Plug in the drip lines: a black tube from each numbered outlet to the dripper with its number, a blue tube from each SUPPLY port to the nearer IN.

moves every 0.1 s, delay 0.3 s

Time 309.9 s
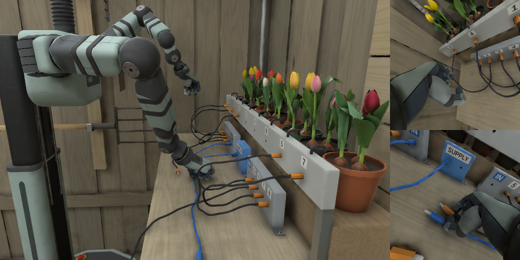C515 R505600468502591541600500495009t515524590i515554591m505536562r491534556e469498408 L496541560500600500427500432012t514478590i514443591m506463563r492466555e442453578

R497502500i500495500
Ri500495500
Rt500505499i501496498m500500499r500500499
Rt500510497i501493495m500500497r500500497
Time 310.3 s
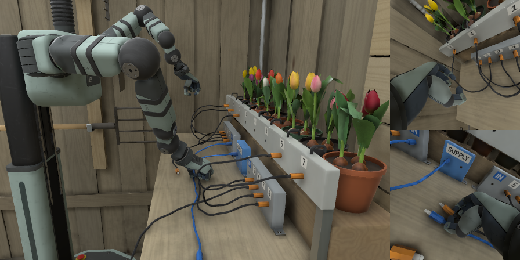C515 R505600468502591541600500495005t515524590i515548592m505536562r491534556e469499408 L496541560500600500427500432012t514478590i514443591m506463563r492466555e442453578

Rt500513495i502490493
Ri502490494m500500497r500500498
Rt501512495m500500497r500500498
Rr500500498
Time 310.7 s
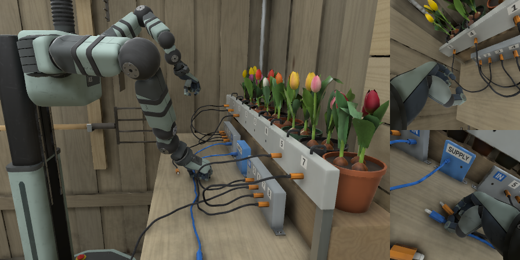C515 R504600468502591541600500495002t515526590i516545591m505536560r491534554e469499408 L496541560500600500427500432012t514478590i514443591m506463563r492466555e442453578

Rt501512495m500500497r500500498
Ri502490494r500500498
R500502500
R505501500m500500498r500501498
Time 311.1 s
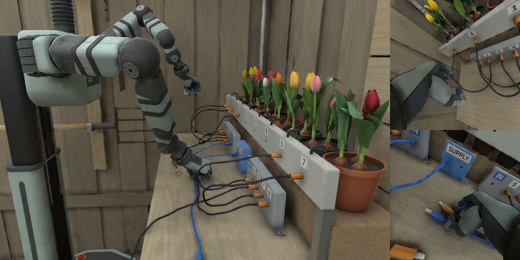C515 R504600468502591541600500495001t515527590i516545591m505536557r491534551e469499409 L496541560500600500427500432012t514478590i514443591m506463563r492466555e442453578

R509500499i502490494
R507500499t500508497i501495497m500500501r501500500
Rt499501499i499504499r500499504
Rt499496500i499511500m500500505r500499506
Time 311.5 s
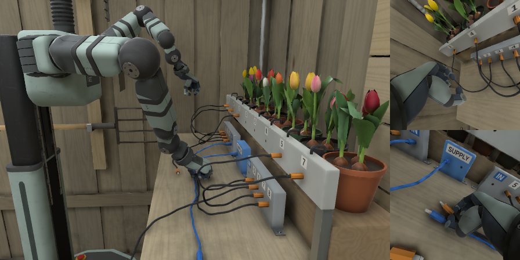C515 R506600468502591541600500495001t515527590i516545591m505537555r491535549e469499409 L496541560500600500427500432012t514478590i514443591m506463563r492466555e442453578

Rt499495501i499511500
Rt499495501i499508501r500500503
Rt499496501m500500504
Ri500501500
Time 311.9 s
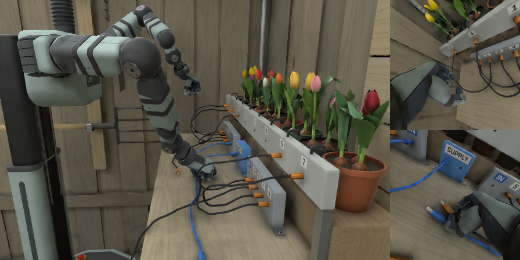C515 R507600468502591541600500495006t515525590i515552591m505536558r492534554e469498409 L497541560500600500427499432012t514478590i514443591m506463563r492466555e442453578

Rt499498501i500499500
R498501500500503500500i500499500
R498501502500506500500t498499501
R497502503500508500500
